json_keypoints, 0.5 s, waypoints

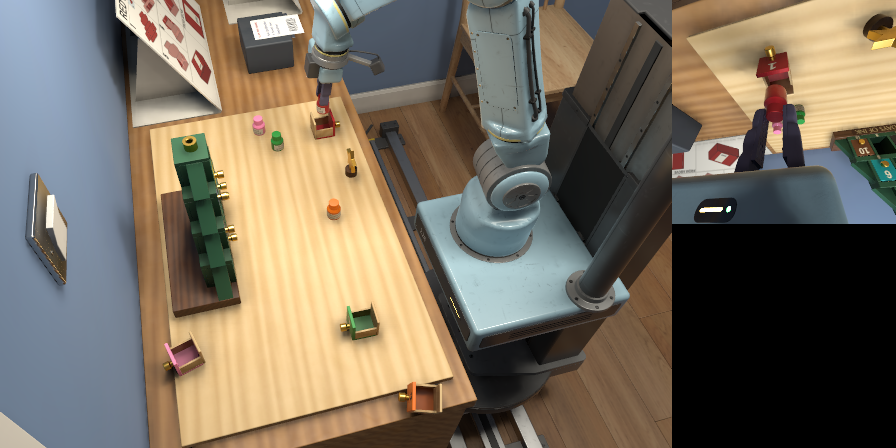R 344 -261 911, 14 0 -99, 0 100 0, 18. Camera 552 618 1678, -16 -59 -79, -97 25 0
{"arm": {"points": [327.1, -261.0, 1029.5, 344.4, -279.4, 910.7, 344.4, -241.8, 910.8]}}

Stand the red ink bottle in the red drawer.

{"arm": {"points": [329.7, -259.6, 1023.3, 346.2, -276.1, 904.3, 345.8, -241.6, 904.5]}}
